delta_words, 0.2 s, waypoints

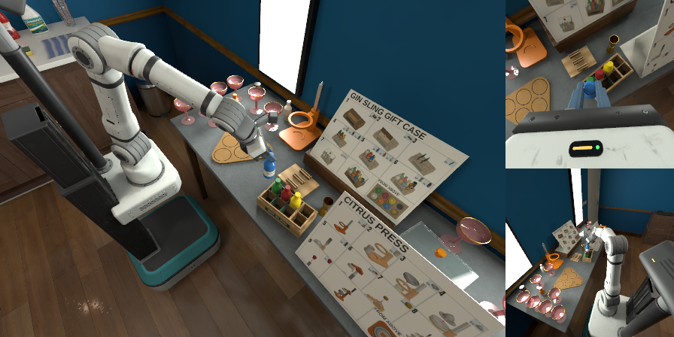R 59 584 508, 53 84 12, 21 1 -98, 20. Base. Camera 857, 0 79 62, 100 0 0

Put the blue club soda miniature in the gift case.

R right 54 down 37 near 65 cw 18 close 20 B500500500
